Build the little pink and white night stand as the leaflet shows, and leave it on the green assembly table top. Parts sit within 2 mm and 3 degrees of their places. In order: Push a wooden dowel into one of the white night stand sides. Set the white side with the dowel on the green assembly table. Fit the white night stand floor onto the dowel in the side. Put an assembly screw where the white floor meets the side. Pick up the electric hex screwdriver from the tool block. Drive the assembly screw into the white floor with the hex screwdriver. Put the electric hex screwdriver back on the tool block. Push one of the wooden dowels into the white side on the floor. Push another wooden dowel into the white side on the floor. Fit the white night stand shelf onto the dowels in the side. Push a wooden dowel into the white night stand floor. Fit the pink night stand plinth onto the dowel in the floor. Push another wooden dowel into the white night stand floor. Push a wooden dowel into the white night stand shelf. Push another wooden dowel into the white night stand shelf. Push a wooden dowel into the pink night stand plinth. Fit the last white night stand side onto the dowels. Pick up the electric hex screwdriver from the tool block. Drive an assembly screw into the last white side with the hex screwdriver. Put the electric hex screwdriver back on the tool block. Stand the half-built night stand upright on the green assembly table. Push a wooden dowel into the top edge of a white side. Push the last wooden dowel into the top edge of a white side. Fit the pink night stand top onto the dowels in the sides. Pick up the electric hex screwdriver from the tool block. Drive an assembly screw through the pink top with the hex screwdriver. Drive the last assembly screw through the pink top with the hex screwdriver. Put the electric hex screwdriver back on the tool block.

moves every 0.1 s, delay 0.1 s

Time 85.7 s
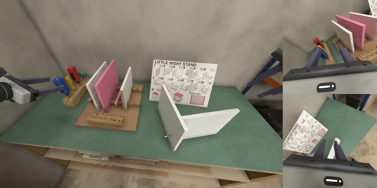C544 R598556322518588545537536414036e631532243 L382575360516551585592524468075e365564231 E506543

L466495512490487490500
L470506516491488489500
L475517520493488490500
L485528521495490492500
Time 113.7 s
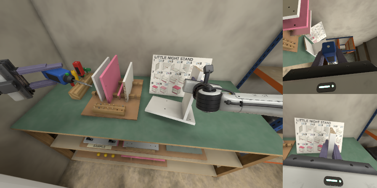C544 R568579364532528591594500467015e613537275 L425549340589503546501400504042e367569237 E506543

R489517466511500494500e493523505
R491518469510500495500e490522506
R492517474508500496500e491524503
R495514482504500497500e495523498
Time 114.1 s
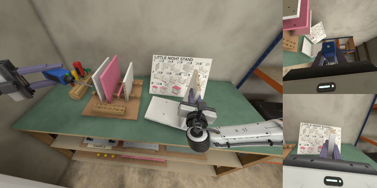C544 R563585349533503594594500467015e608551278 L425549340589503546501400504042e368569237 E506543

R497511488501500499500e499516496
hold
R500508497
hold
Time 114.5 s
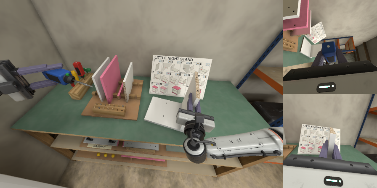C544 R562586347533500594594500467015e608554277 L425549340589503546501400504042e368569237 E506543

hold
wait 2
L501499502
hold
hold
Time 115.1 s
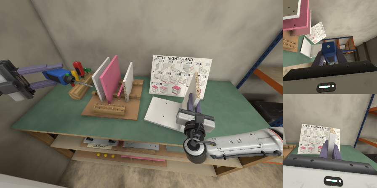C544 R562586346533500594594500467015e608554277 L425549340589503546501400504042e368569237 E506543

hold
hold
hold
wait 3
R501509501498500499521
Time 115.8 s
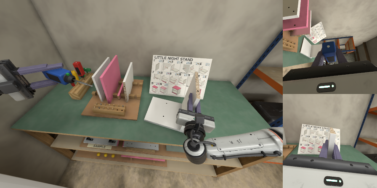C544 R562586346533499594594500467015e608554277 L425549340589503546501400504042e368569237 E506543

hold
hold
hold
hold
hold
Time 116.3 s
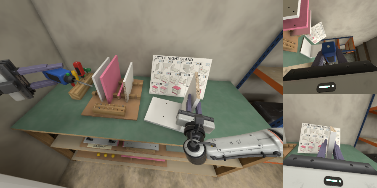C544 R562588346533501594594499467036e607555277 L425549340589503546501400504042e367569237 E506543

hold
hold
hold
L500500500
R500499500
